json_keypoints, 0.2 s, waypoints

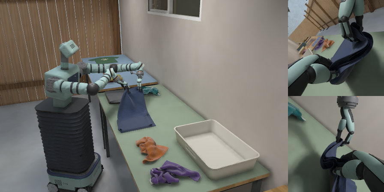R 529 108 187, 5 1 -100, 97 22 5, 0, tips 13 52 100, 18 65 105, 3 64 106. L 640 192 187, 1 -5 -100, -26 97 -5, 0, tips 15 -54 99, 18 -67 105, 4 -66 105. Base. Camera 1120 -1729 939, -21 90 -38, 98 21 -3
{"right": {"points": [523.1, 106.1, 307.0, 519.4, 105.7, 186.6, 538.9, 110.1, 187.7], "thumb": [13.5, 52.1, 100.1], "index": [17.8, 65.1, 105.4], "middle": [3.4, 64.0, 105.6]}, "left": {"points": [638.2, 197.3, 306.7, 637.1, 201.3, 186.4, 642.2, 181.9, 187.3], "thumb": [15.1, -53.9, 99.2], "index": [18.1, -66.5, 105.4], "middle": [3.6, -66.2, 105.4]}, "base": [0.0, 0.0, 0.000]}

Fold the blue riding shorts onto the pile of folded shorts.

{"right": {"points": [526.0, 100.4, 329.7, 522.6, 99.4, 209.3, 542.0, 104.0, 210.4], "thumb": [16.6, 69.6, 88.8], "index": [17.4, 45.6, 101.0], "middle": [4.2, 53.0, 102.0]}, "left": {"points": [640.8, 191.9, 328.5, 639.5, 195.8, 208.2, 644.7, 176.6, 209.2], "thumb": [16.8, -68.7, 89.7], "index": [16.8, -45.5, 100.2], "middle": [3.8, -56.0, 102.8]}, "base": [0.1, 0.1, 0.000]}
